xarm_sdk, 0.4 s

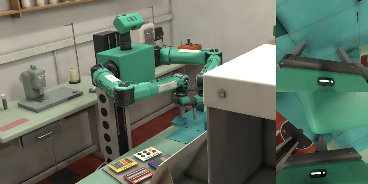R 509 -62 847, -1 1 -100, 86 -51 -1, 0. L 597 27 833, 0 -1 -100, -51 -86 1, 110. Base. Camera 1627 -1589 1650, -65 69 -32, 74 66 -8
right.set_servo_cartesian([508.6, -61.6, 847.4, -179.5, -0.3, 59.5])
right.set_gripper_position(0)
left.set_servo_cartesian([596.8, 27.5, 833.4, 179.6, -0.4, -30.8])
left.set_gripper_position(850)
base.move(0.0, 0.0, 0.0)

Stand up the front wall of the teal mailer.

right.set_servo_cartesian([461.7, -70.9, 869.2, -179.5, -0.4, 76.7])
left.set_servo_cartesian([604.2, 24.9, 809.3, 179.7, -0.5, -35.2])
base.move(0.1, 0.0, 0.0)
